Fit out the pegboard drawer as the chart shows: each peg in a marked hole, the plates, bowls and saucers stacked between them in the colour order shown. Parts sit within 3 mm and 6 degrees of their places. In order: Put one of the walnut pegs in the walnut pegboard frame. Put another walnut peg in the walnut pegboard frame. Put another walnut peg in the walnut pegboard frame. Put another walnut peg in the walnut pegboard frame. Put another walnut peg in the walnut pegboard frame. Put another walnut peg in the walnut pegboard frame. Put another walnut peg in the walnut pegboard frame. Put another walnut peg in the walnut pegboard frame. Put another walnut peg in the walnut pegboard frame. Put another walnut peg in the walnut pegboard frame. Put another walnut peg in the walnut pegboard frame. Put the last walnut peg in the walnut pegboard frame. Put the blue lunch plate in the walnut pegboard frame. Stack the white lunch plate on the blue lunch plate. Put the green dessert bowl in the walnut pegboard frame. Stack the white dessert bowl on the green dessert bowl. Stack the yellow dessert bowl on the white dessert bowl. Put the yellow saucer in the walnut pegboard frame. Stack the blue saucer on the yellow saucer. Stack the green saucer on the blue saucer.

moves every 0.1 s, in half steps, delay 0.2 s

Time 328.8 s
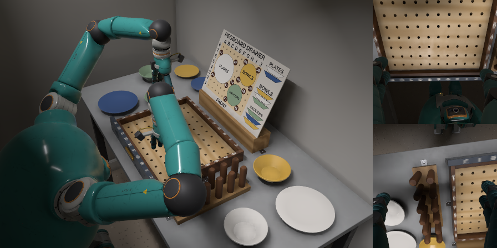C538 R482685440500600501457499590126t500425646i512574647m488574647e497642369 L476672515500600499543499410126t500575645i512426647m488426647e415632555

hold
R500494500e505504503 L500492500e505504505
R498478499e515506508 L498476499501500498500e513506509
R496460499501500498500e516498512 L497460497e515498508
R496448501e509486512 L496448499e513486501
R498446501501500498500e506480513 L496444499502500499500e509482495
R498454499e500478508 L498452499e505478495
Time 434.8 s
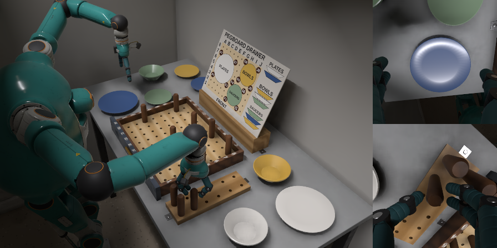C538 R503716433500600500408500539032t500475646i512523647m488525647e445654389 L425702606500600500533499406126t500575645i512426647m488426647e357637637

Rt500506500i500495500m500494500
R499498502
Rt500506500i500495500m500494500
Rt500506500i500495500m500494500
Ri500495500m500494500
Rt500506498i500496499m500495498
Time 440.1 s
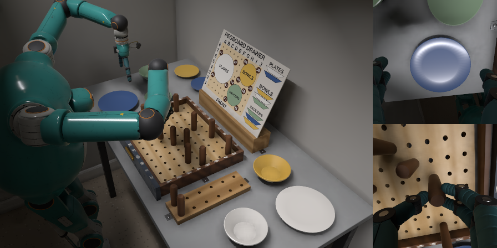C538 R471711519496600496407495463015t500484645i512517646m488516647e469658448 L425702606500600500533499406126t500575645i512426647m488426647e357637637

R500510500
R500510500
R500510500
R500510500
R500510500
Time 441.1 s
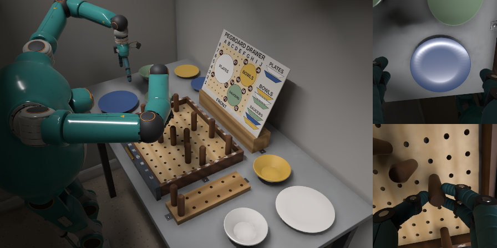C538 R471716519496600496407494463015t500484645i512517646m488516647e469660448 L425702606500600500533499406126t500575645i512426647m488426647e357637637

R500500500
hold
hold
L500498500
hold
hold
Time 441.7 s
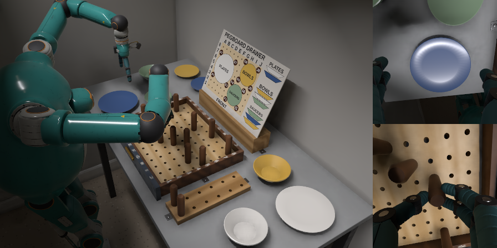C538 R471716519495600496407494463015t500484645i512517646m488516647e469661448 L425702606500600499533499406126t500575645i512426647m488426647e357637637

Rt500516493m500487495
Rt500508497i500493498m500494498
R500498500t500499500i500501500m500501500
Rt500498500i500502500m500502500
R500498500t500498500i500503500m500503500
R500490500t500497500i500503500m500504500
R500480500t500494500i500506500m500506500
R500468500i500505500
R501462496i500503500
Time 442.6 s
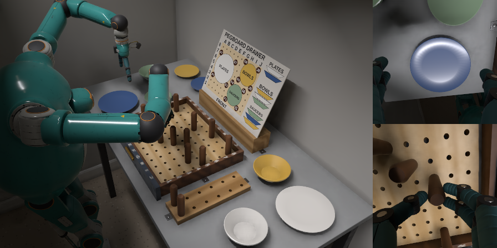C538 R471715519496600496407494463021t500481645i512520647m488519647e469660448 L425702606500600500533499406126t500575645i512426647m488426647e357637637

R505466480500498500500
R508476459500496500500
R514484436500494500500
R518488419502492499500
R518492404502490499500
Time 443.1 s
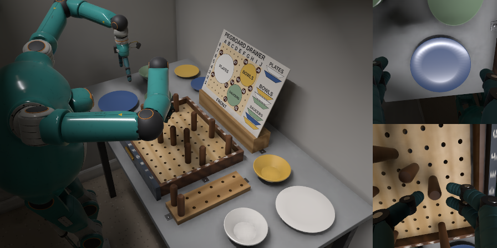C538 R471707515496600496408495462031t500476646i512524647m488524647e469656444 L425702606500600499533499406126t500575645i512426647m488426647e357637637

R518496398502490499500
R522500395500490500500
R522500395500490500500
R522500395500490500500
R520502395501490498500
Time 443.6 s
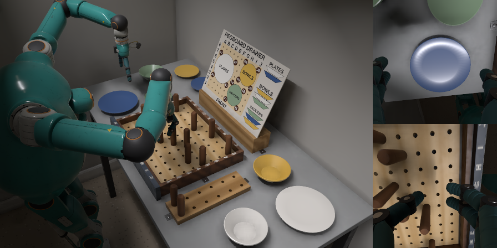C538 R476705489497600498411497454031t500475646i512524647m488524647e464654419 L425702606500600499533499406126t500575645i512426647m488426647e357637637

R520504395501492498500
R520506395502492499500
R521506401502490499500
R519508408500492500500
R516512419500494500500
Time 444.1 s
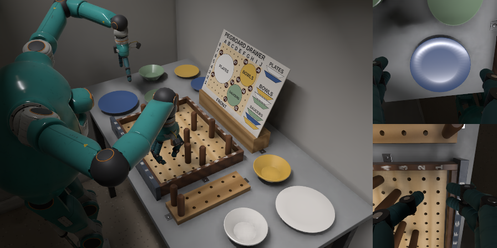C538 R482705461499600499416499446031t500475646i512524647m488524647e450650395 L425702606500600499533499406126t500575645i512426647m488426647e357637637

R513514432502494499500
R511518447502494499500
R507524465500496500500
R504532482
R500536494
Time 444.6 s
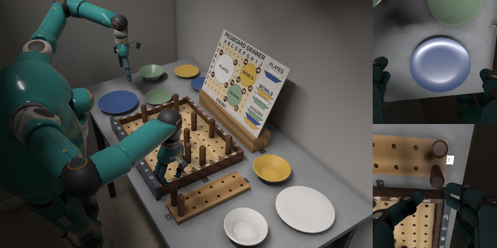C538 R486709440500600500420500440031t500475646i512524647m488524647e438646384 L425702606500600499533499406126t500575645i512426647m488426647e357637637

R500528500e502500501
R501518502
hold
hold
hold
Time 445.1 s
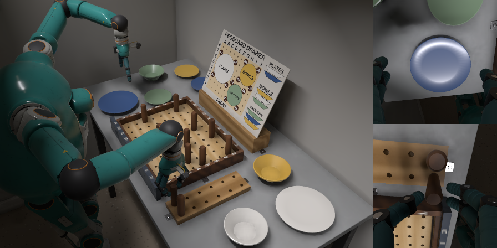C538 R486716438500600500420500440031t500475646i512524647m488524647e438647384 L425702606500600500533499406126t500575645i512426647m488426647e357637637

R499502498
Rt500504500i500496500m500495500
R502500499t500505500i500489500
R502498501t500505500i500493500m500495500
Rt500505500i500495500m500494500
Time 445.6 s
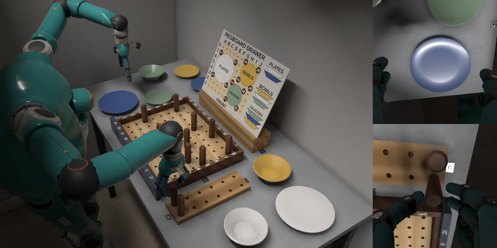C538 R486716438500600500420500440028t500477646i512523647m488522647e437647384 L425702606500600500533499406126t500575645i512426647m488426647e357637637

R500498500t500505500i500496500m500494500
Rt500504499i500496499m500497499
Rt500512495i500489496m500492496
Rt500517492i500485494m500488495
R500498500t500515493i500487495m500490496
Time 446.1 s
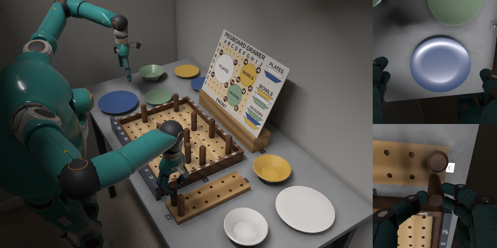C538 R486716438500600500420500440018t500482646i512516647m488516647e438647384 L425702606500600500533499406126t500575645i512426647m488426647e357637637

R500492500t500515494i500486495m500489496
R500480500t500515494m500488496
R501464502t500516493i500485494
R499448504
R495440514
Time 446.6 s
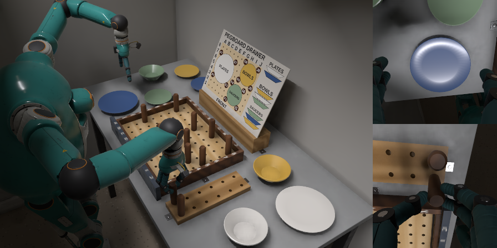C538 R486713438500600500420500440015t500483645i512515647m488515646e437647384 L425702606500600500533499406126t500575645i512426647m488426647e357637637

R488440526
R478446549
R469452568
R462462581
R457472588499498498500
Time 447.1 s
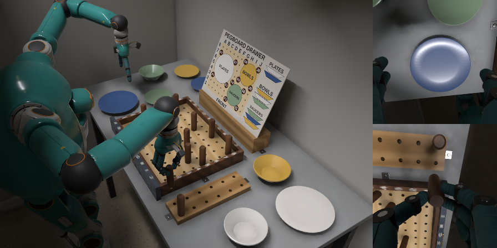C538 R483698446500600500420500440015t500483645i512515647m488515646e439644386 L425702606500600500533499406126t500575645i512426647m488426647e357637637

R457482594
R456488597500500500500
R455496595e554504570
R455502593
R455508593
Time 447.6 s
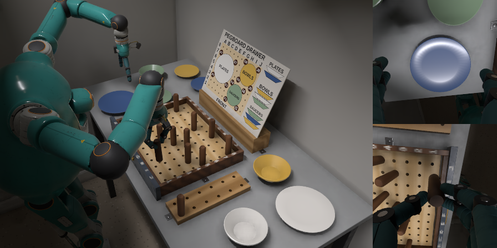C538 R471692471501600500420500440015t500483645i512515647m488515646e452646398 L425702606500600500533500406126t500575645i512426647m488426647e357637637

R457516588
R463524578500500500500
R470534564
R478542547
R484548531
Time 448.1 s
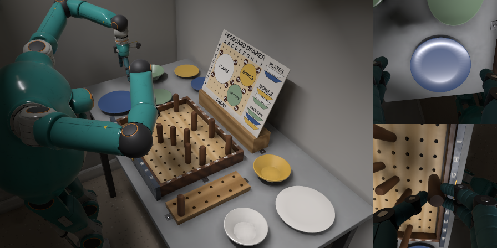C538 R460697494500600499420499440015t500483645i512515647m488515646e464649420 L425702606500600500533500406126t500575645i512426647m488426647e357637637

R492544517
R496540507
R499528502
R500516500
R500508500
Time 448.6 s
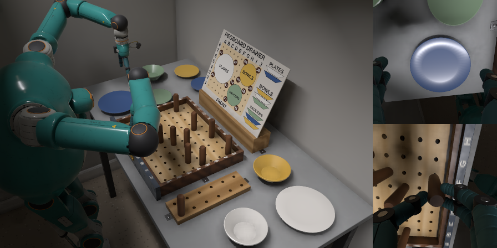C538 R457708500500600499420499440015t500483645i512515647m488515646e467655428 L425702606500600500533499406126t500575645i512426647m488426647e357637637

hold
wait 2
R499500498
R499502496
R499506496
R499510498
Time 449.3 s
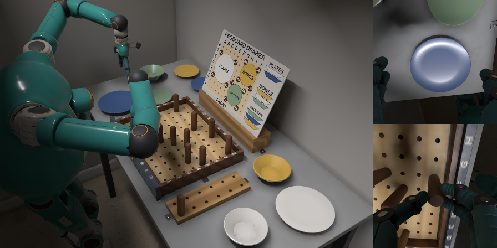C538 R457710500500600499420500440015t500483645i512515647m488515646e467657427 L425702606500600500533499406126t500575645i512426647m488426647e357637637

R500512500
R498510501
R500510500
R500510500
R500510500
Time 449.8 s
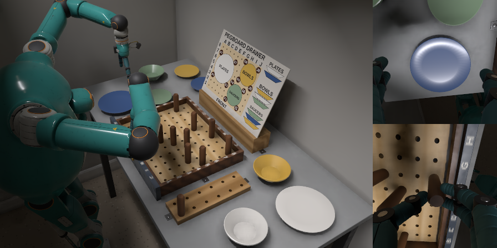C538 R457712500500600499420500440015t500483645i512515647m488515646e467658427 L425702606500600500533499406126t500575645i512426647m488426647e357637637

R500510500
R500510500
R500510500
R500508500
R500508500
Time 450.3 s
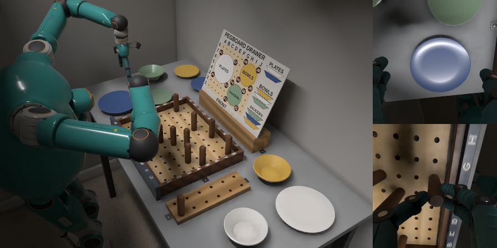C538 R457715499500600499420500440015t500483645i512515647m488515646e467660427 L425702606500600500533499406126t500575645i512426647m488426647e357637637

R500508500i500484493
R500500500t500519492i500482493m500487495
Rm500486495
hold
hold
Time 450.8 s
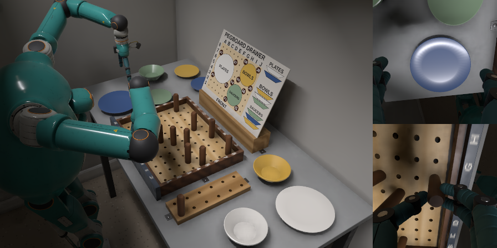C538 R457716500500600499420500440015t500483645i512515646m488515646e467660427 L425702606500600499533499406126t500575645i512426647m488426647e357637637

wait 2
R500500500t500515494i500486495m500490496
R499498498t500505498i500495498m500496499
Rt500499500i500501500m500501500
R500498500t500498500i500502500m500502500
R500490500t500497500i500503500m500503500
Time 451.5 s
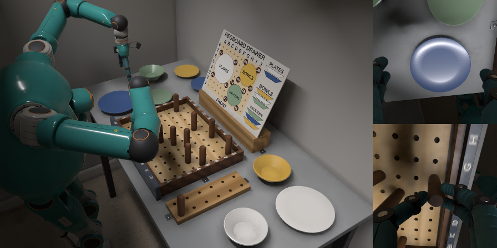C538 R457716499500600499420500440016t500482645i512516647m488515646e467660427 L425702606500600500533499406126t500575645i512426647m488426647e357637637

R500482500t500496500i500504500m500504500
R500470500t500494500i500507500m500506500
R503462497t500496500
R510464483i500504500
R517476464i500501500
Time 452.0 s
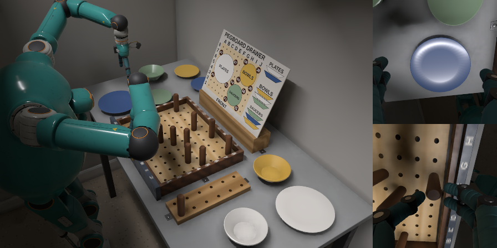C538 R457711499500600499420500440028t500476645i512522647m488521646e467658427 L425702606500600500533499406126t500575645i512426647m488426647e357637637

R527484445m500501500
R535488429
R541492414
R546496409
R547498407501500502500
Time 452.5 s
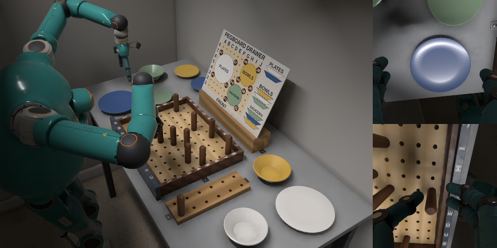C538 R464705486500600500420500440031t500475645i512524647m488524647e463654415 L425702606500600499533499406126t500575645i512426647m488426647e357637637

R547500407
R547502407500500500500
R545504407
R547504405
R547506407
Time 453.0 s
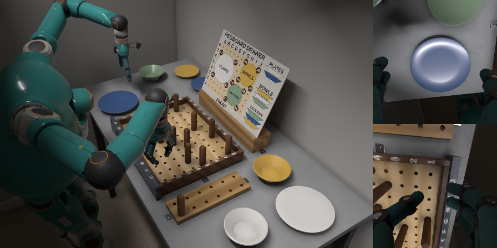C538 R476705460500600500420500440031t500475645i512524647m488524647e449650394 L425702606500600499533499406126t500575645i512426647m488426647e357637637

R545508411500500500500
R540508417
R535510429e475484484
R530514442
R522520457
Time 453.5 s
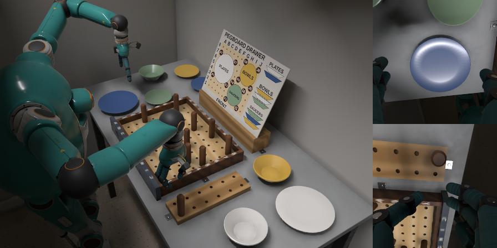C538 R488707436500600500420500440031t500475645i512524647m488524647e437646384 L425702606500600499533499406126t500575645i512426647m488426647e357637637

R515526469
R508530485
R503534495
R500528500
R498518501
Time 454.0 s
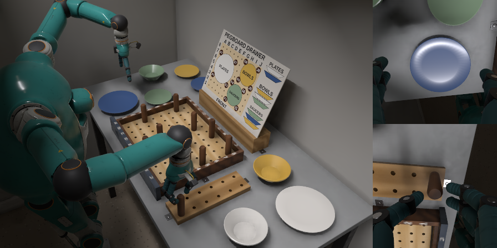C538 R492713427500600500420500440031t500475645i512524647m488524647e435645382 L425702606500600500533499406126t500575645i512426647m488426647e357637637

R499508502502500499500
hold
R500500500
hold
Rt500504500i500495500m500496500
R502498499t500510500m500490500
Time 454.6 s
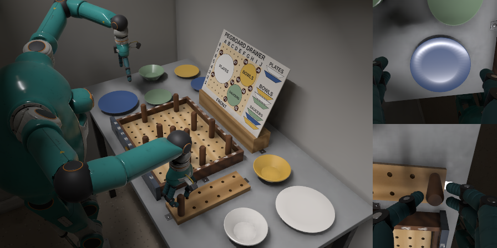C538 R492716427500600501420500439031t500475645i512524647m488524647e435647382 L425702606500600500533499406126t500575645i512426647m488426647e357637637

Ri500494500m500495500
R502498499t500505500i500494500m500495500
Rt500499500i500494500m500499500
Rt500510496i500492497m500491497
Rt500520491i500486494m500485494
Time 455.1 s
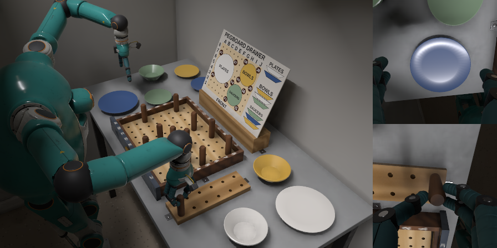C538 R493716427500600501420500440019t500483646i512519647m488518647e435647382 L425702606500600500533499406126t500575645i512426647m488426647e357637637

Rt500519492i500489495m500488495
R500498500t500516493m500489496
R500490500
R500480500
R499462502
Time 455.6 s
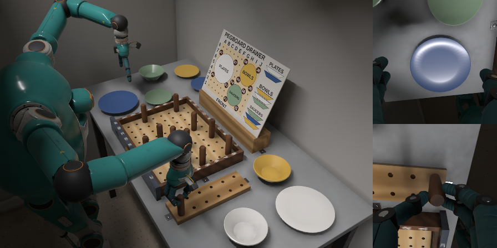C538 R493716427500600501420500439015t500484645i512517647m488516646e435647382 L425702606500600500533499406126t500575645i512426647m488426647e357637637

R498448507
R490444523
R480448543t500516493i500487495m500488496
R472454565498500501500
R465458584
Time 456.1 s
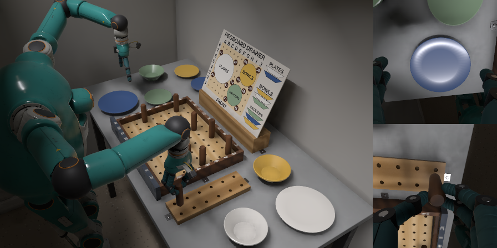C538 R491704431500600501420501440015t500484645i512517647m488516646e435644382 L425702606500600500533499406126t500575645i512426647m488426647e357637637

R458468592t500517492m500487495
R456476597
R457488596e547506543
R460496591500500500500t500518492i500486494m500486495
R464508580t500519492i500485494
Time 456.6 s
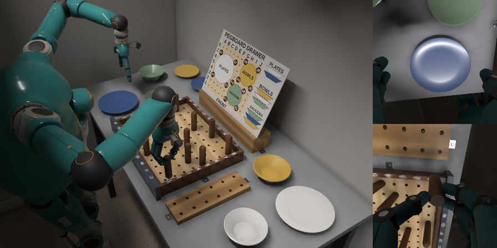C538 R481695454500600500420500440015t500484645i512517647m488516646e443645389 L425702606500600500533500406126t500575645i512426647m488426647e357637637

R470524564m500485494
R478538547t500519491
R484548533
R491548519
R496542509
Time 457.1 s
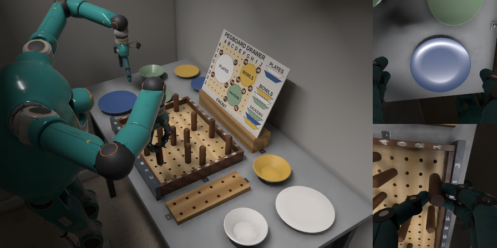C538 R473701472500600500420500440015t500485645i512517646m488515646e454649401 L425702606500600500533499406126t500575645i512426647m488426647e357637637

R499532502
R500520500
hold
hold
hold
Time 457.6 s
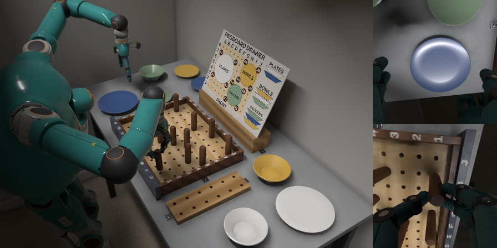C538 R472710474500600500420500440015t500485645i512517646m488515646e455654402 L425702606500600500533499406126t500575645i512426647m488426647e357637637

R500500500
R501504498
R501506496
R501508498
R500510500
R500512500
R498512501
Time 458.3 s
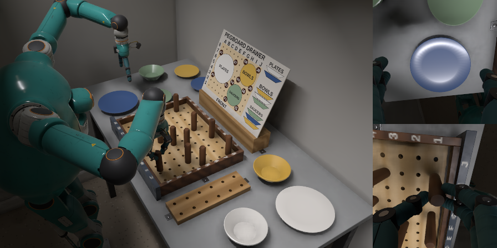C538 R472711474500600500420500440015t500485645i512517646m488515646e455655402 L425702606500600500533499406126t500575645i512426647m488426647e357637637

R498510501
R500510500
R500510500
R500510500
R500510500
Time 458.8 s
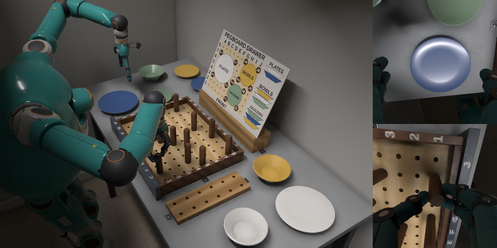C538 R472714474500600500420500440015t500485645i512517646m488515646e455656402 L425702606500600500533499406126t500575645i512426647m488426647e357637637

R500508500
R500508500
R500500500
hold
hold
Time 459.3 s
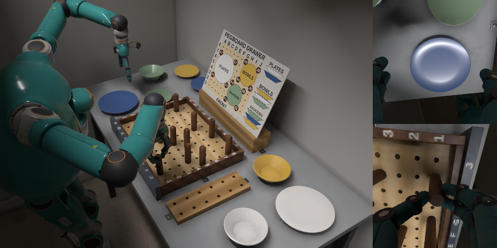C538 R472716474500600500420500440014t500485645i512517646m488515646e455657402 L425702606500600500533499406126t500575645i512426647m488426647e357637637

hold
hold
hold
Rt500509497i500492498m500493498 L508498498498500499500
R500498500t500500501i500499500m500499500 L519494493493500498500
Rt500498500i500501500m500501500 L538490486486500495500
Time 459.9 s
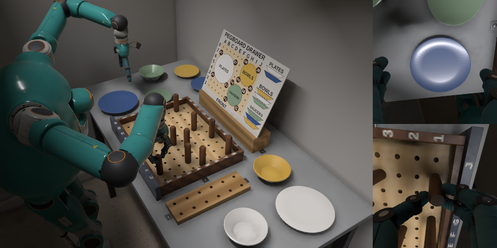C538 R472716474500600500420500440014t500485645i512517646m488515646e455657402 L425702606500600500533499406126t500575645i512426647m488426647e357637637

R500498500t500498500i500503500m500503500 L553486480480500493500
R500492500t500497499i500504500m500504500 L569480473473500491500
R500480500t500494500i500506500m500506500 L579478471470500489500
R500468500t500494500m500505500 L577480471470500489500
R501460504502496499500i500502500m500504500 L567482474475500490500
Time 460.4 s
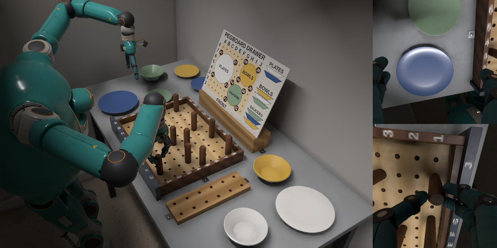C538 R472715474500600500420500440021t500481645i512520647m488518647e455656402 L436699601505599484532484407126t500575645i512426647m488426647e363638637

R500464516503490497500 L553484480480500493500
R500472529503482495500 L540488485484500494500
R498478546505474495500 L528494490490500494500
R498480561509470494500 L519496493493500498500
R498480569509468494500
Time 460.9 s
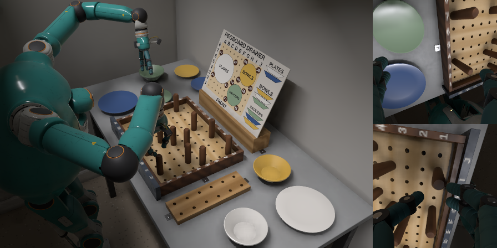C538 R472706477502600502425503434031t500476645i512524647m488524647e456653404 L453694594512592463530462413126t500575645i512426647m488426647e373642635

R498482571509466494500
R497484573511464493500
R497488573511466493500
R497488573511466495500
R499490573511466495500
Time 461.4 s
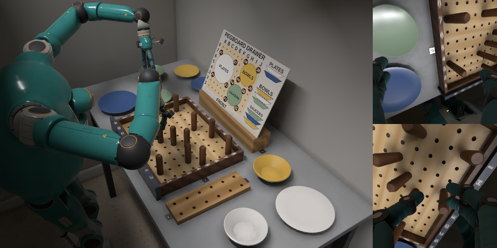C538 R472701495506599511449512415031t500475645i512524647m488524647e463655416 L455693593513591461530459414126t500575645i512426647m488426647e375642635

R499488575513464494500
R497488575514464496500
R497490573512466499500
R499490573512466499500
R499490575512466499500
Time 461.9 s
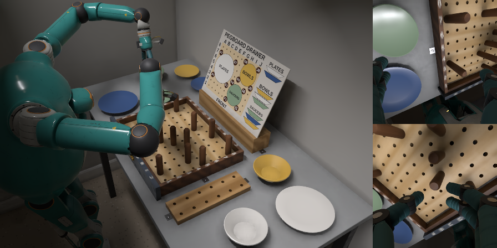C538 R471698516505597523479524405031t500475645i512524647m488524647e467657430 L455693593513591461530459414126t500575645i512426647m488426647e375642635

R499490575512466499500
R498490571513468501500
R499490565511470501500
R499492558511474501500
R499494550509478502500
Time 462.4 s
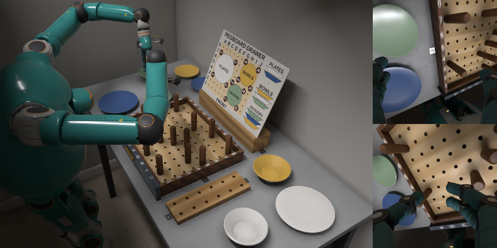C538 R471695536496594533510534406031t500475645i512524647m488524647e469659445 L455693593513591461530459414126t500575645i512426647m488426647e375642635

R500496539506482500500
R500496529504486501500
R499496519504490501500
R499498513
R502500506502498499500
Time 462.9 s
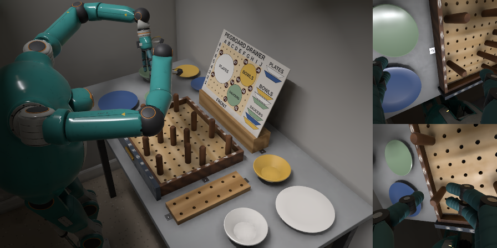C538 R471694548488592538527540412031t500475645i512524647m488524647e469660456 L455693593513591461530459414126t500575645i512426647m488426647e375642635

hold
hold
hold
B500499503
B500497511
